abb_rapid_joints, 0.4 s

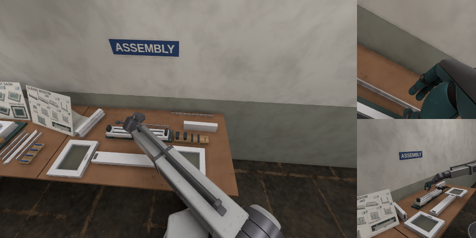R joints -47 81 185 -42 -46 75, 651 525 121, 22 20 -96, 98 -8 21, 22, tips 16 28 122, 24 65 123, 6 65 123, -9 31 78, -18 32 70. Torso joints 695. Base. Head 5 48. Camera 32 180 873, 67 6 -74, 9 -100 0
MoveAbsJ [-46.7,80.7,184.5,-41.8,-45.8,75.0], vmax, fine, tool0;
g_MoveTo 22.4;
Set_thumb [15.5,27.7,122.4];
Set_index [23.7,65.2,123.1];
Set_middle [6.2,65.1,123.2];
Set_ring [-9.0,31.2,78.2];
Set_little [-18.5,32.1,70.2];
Set_torso [694.5];
Set_base [0.0,0.0,0.0];
Set_head [4.9,48.0];

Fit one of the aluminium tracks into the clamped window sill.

MoveAbsJ [-40.8,80.9,254.7,-30.5,-52.8,55.6], vmax, fine, tool0;
g_MoveTo 20.5;
Set_thumb [14.5,29.7,122.4];
Set_index [23.7,65.2,122.1];
Set_middle [6.2,65.1,122.2];
Set_ring [-8.0,31.2,78.2];
Set_little [-18.0,32.2,70.3];
Set_base [0.1,0.0,0.0];
